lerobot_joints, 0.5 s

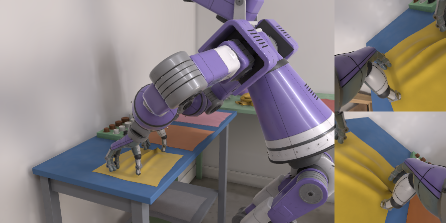R joints 71 0 -81 108 7 -104 78, 383 141 27, 0 0 -100, 99 11 0, 56, tips 15 11 125, 21 82 126, 4 83 125, -12 83 122. L joints 75 93 -85 134 22 -44 75, 370 328 25, 0 0 -100, -100 -2 0, 71, tips 15 -4 124, 21 -90 126, 4 -90 125, -12 -91 122. Torso joints 411. Base. Camera -226 1071 484, 49 -83 -27, -86 -50 -2
{"right_j1.pos": 71.4, "right_j2.pos": 0.3, "right_j3.pos": -81.1, "right_j4.pos": 107.6, "right_j5.pos": 7.4, "right_j6.pos": -104.4, "right_j7.pos": 78.0, "right_grip.pos": 58, "right_thumb_x.pos": 15.0, "right_thumb_y.pos": 11.3, "right_thumb_z.pos": 124.6, "right_index_x.pos": 20.6, "right_index_y.pos": 82.1, "right_index_z.pos": 125.6, "right_middle_x.pos": 4.0, "right_middle_y.pos": 82.7, "right_middle_z.pos": 125.4, "right_ring_x.pos": -12.1, "right_ring_y.pos": 83.0, "right_ring_z.pos": 121.9, "left_j1.pos": 74.8, "left_j2.pos": 93.4, "left_j3.pos": -85.2, "left_j4.pos": 134.0, "left_j5.pos": 21.5, "left_j6.pos": -43.5, "left_j7.pos": 75.1, "left_grip.pos": 74, "left_thumb_x.pos": 14.9, "left_thumb_y.pos": -3.9, "left_thumb_z.pos": 124.2, "left_index_x.pos": 21.0, "left_index_y.pos": -90.3, "left_index_z.pos": 125.6, "left_middle_x.pos": 4.0, "left_middle_y.pos": -90.3, "left_middle_z.pos": 125.2, "left_ring_x.pos": -12.2, "left_ring_y.pos": -90.8, "left_ring_z.pos": 121.6, "t1.pos": 410.6, "forward.pos": 0.0, "left.pos": 0.0, "turn_left.pos": 0.0}

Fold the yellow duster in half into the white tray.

{"right_j1.pos": 70.9, "right_j2.pos": 0.5, "right_j3.pos": -81.5, "right_j4.pos": 107.0, "right_j5.pos": 6.9, "right_j6.pos": -103.5, "right_j7.pos": 78.2, "right_grip.pos": 58, "right_thumb_x.pos": 15.0, "right_thumb_y.pos": 10.9, "right_thumb_z.pos": 124.6, "right_index_x.pos": 20.7, "right_index_y.pos": 82.7, "right_index_z.pos": 125.5, "right_middle_x.pos": 3.9, "right_middle_y.pos": 83.1, "right_middle_z.pos": 125.3, "right_ring_x.pos": -12.2, "right_ring_y.pos": 82.5, "right_ring_z.pos": 121.9, "left_j1.pos": 74.2, "left_j2.pos": 92.8, "left_j3.pos": -85.7, "left_j4.pos": 133.3, "left_j5.pos": 20.2, "left_j6.pos": -43.2, "left_j7.pos": 76.1, "left_grip.pos": 75, "left_thumb_x.pos": 15.0, "left_thumb_y.pos": -3.8, "left_thumb_z.pos": 124.2, "left_index_x.pos": 21.1, "left_index_y.pos": -90.1, "left_index_z.pos": 125.6, "left_middle_x.pos": 4.4, "left_middle_y.pos": -90.7, "left_middle_z.pos": 125.1, "left_ring_x.pos": -12.2, "left_ring_y.pos": -91.1, "left_ring_z.pos": 121.6, "t1.pos": 410.6, "forward.pos": -0.1, "left.pos": 0.0, "turn_left.pos": 0.0}
